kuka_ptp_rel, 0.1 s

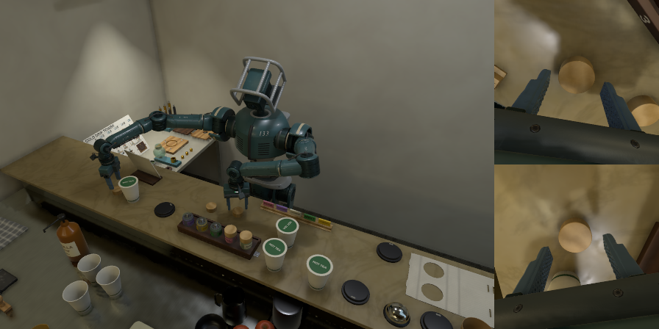R joints 107 57 -117 47 -75 88 -122, 514 -563 63, -1 0 -100, -94 -33 1, 66. L joints 108 25 -107 110 -77 77 -69, 390 56 46, -1 1 -100, 50 -87 -1, 66. Torso joints 503. Base. Camera 1341 615 1063, -72 -38 -58, -46 89 -2

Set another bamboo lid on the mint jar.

L: PTP_REL {A1 -0.84, A2 -0.13, A3 -0.52, A4 -0.06, A5 -0.98, A6 -0.62, A7 0.19}
